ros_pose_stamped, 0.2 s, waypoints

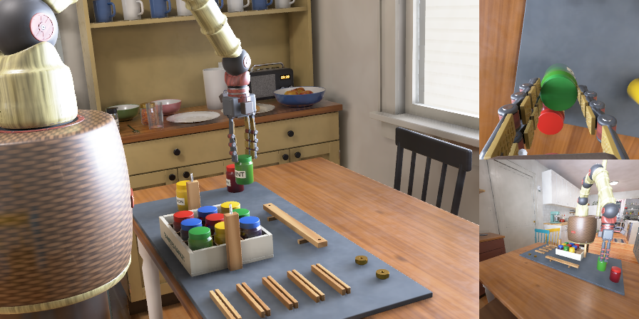R 541 463 153, 0 0 -100, -90 -44 0, 48. Camera 224 -1235 608, 17 95 -26, 98 -20 -7
pose: {position: {x: 0.5406, y: 0.4627, z: 0.1528}, orientation: {x: 0.849, y: -0.529, z: 0.001, w: 0.001}}
gripper: {position: 0.0485}

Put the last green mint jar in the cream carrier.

pose: {position: {x: 0.5405, y: 0.4627, z: 0.2078}, orientation: {x: 0.849, y: -0.528, z: 0.004, w: 0.002}}
gripper: {position: 0.0456}
